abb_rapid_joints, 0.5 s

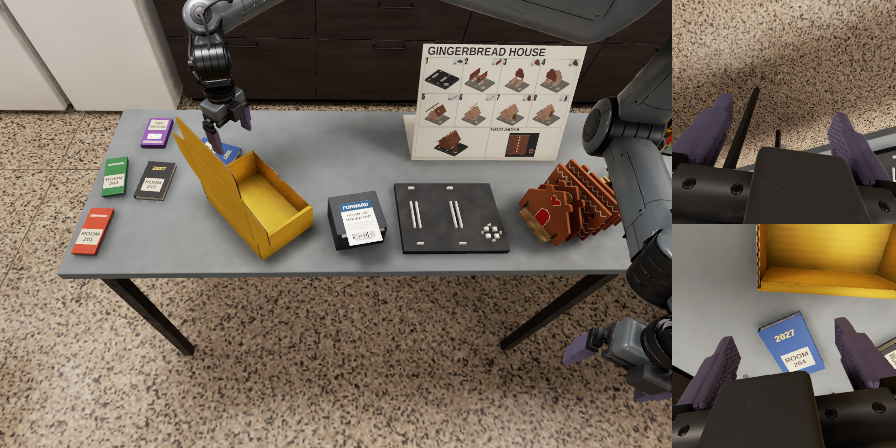R joints -41 20 40 100 -72 -49 -43, 115 -505 978, 0 1 -100, 100 -6 0, 94. L joints -21 -2 17 122 19 -102 -35, 283 366 1077, 0 0 -100, 0 -100 0, 94. Torso joints 727. Base. Camera 617 64 1678, -49 -25 -83, -50 86 3
T_ROB_R: MoveAbsJ [-41.1,20.5,39.8,100.1,-72.0,-48.8,-43.0], vmax, fine, tool0;
T_ROB_R: g_MoveTo 93.9;
T_ROB_L: MoveAbsJ [-20.5,-2.2,17.1,122.0,19.0,-102.4,-35.3], vmax, fine, tool0;
T_ROB_L: g_MoveTo 94.0;
Set_torso [727.2];
Set_base [0.0,0.0,0.0];

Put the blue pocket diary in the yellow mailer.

T_ROB_R: MoveAbsJ [-37.5,32.8,37.5,79.2,-64.1,-37.9,-65.9], vmax, fine, tool0;
T_ROB_L: MoveAbsJ [-20.5,-2.1,17.1,122.0,19.0,-102.4,-35.3], vmax, fine, tool0;
